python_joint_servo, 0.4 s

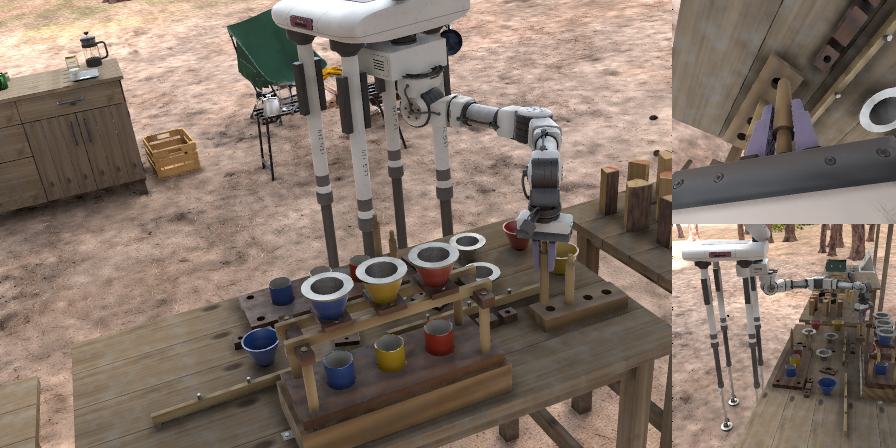R joints -19 89 84 66 -86 -94 10, 862 -159 155, 1 0 -100, -84 -54 0, 19. Torso joints 657. Base. Camera 1856 -1211 1010, -79 43 -45, 52 84 -12
arm.servo_j([-0.327, 1.546, 1.472, 1.160, -1.504, -1.646, 0.175])
arm.gripper.move(0.019)
torso.move(0.657)
base.move(0.000, 0.000, 0.000)

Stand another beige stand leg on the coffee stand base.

arm.servo_j([-0.307, 1.561, 1.437, 1.380, -1.533, -1.702, -0.004])
arm.gripper.move(0.010)
